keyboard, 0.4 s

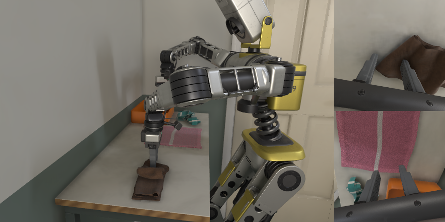R 5 265 1158, 0 100 0, -98 0 -20, 37. L -40 408 809, -1 100 0, -7 0 -100, 46. Base. Camera 1227, 0 26 96, 100 -2 0

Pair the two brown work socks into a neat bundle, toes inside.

L> a1 f1 s14 x27
